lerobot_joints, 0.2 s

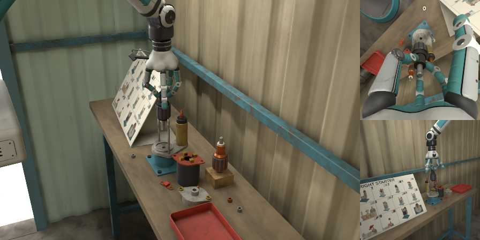R joints -19 40 90 0 50 24, 621 199 277, 0 0 -100, 100 -9 0, 21, tips 0 -18 143, 95 -31 142, 11 15 144, -12 15 145, -96 -31 142. Torso joints 898. Camera 132 -825 757, 42 78 -45, 88 -47 0
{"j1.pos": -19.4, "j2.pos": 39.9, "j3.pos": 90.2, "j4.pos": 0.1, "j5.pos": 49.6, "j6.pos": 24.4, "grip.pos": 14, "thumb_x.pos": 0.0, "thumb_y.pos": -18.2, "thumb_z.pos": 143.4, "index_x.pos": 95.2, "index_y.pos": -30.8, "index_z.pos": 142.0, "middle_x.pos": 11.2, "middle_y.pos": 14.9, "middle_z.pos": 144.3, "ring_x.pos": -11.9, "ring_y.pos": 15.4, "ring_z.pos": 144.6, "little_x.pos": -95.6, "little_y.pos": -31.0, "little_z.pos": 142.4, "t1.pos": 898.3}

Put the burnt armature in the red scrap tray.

{"j1.pos": -17.9, "j2.pos": 33.9, "j3.pos": 90.9, "j4.pos": 0.1, "j5.pos": 55.2, "j6.pos": 22.9, "grip.pos": 4, "thumb_x.pos": 0.0, "thumb_y.pos": 4.8, "thumb_z.pos": 128.4, "index_x.pos": 89.2, "index_y.pos": -28.8, "index_z.pos": 145.0, "middle_x.pos": -2.5, "middle_y.pos": -2.8, "middle_z.pos": 131.0, "ring_x.pos": 2.2, "ring_y.pos": -3.5, "ring_z.pos": 130.3, "little_x.pos": -93.6, "little_y.pos": -30.0, "little_z.pos": 143.4, "t1.pos": 898.6}
